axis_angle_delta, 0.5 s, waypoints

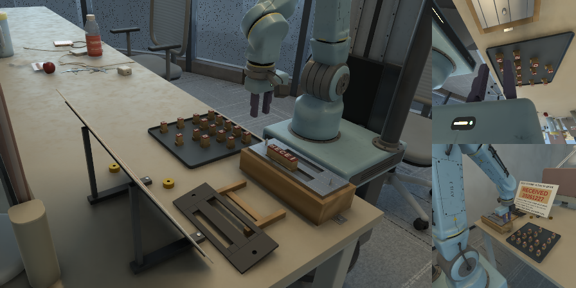R 384 56 872, -1 0 -100, 100 0 -1, 27. Camera 930 608 1211, -54 -69 -49, -80 59 5

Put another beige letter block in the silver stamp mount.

position: -1.4 -4.8 -4.8; rotation: 0.43 -0.84 -0.33 0.1
